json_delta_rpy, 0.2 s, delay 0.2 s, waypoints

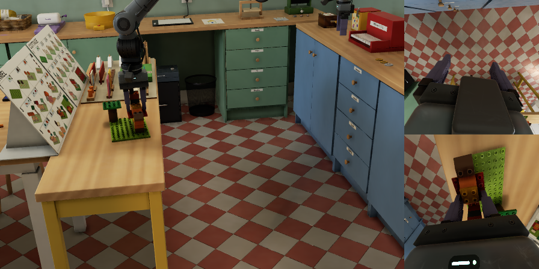R -281 -579 847, 1 0 -100, -94 -34 -1, 42. L 495 170 945, 0 0 -100, 0 -100 0, 94. Base. Camera 155 -2036 1389, -13 91 -40, 99 13 -4

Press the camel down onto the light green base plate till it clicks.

{"right": {"position": {"x": -0.2, "y": 0.2, "z": 24.8}, "rotation": {"roll": -0.5, "pitch": 0.7, "yaw": -0.5}}, "left": {"position": {"x": 0.3, "y": 0.9, "z": 0.4}}, "base": {"forward": 0.5, "left": 0.2, "turn_left": 0.0}}
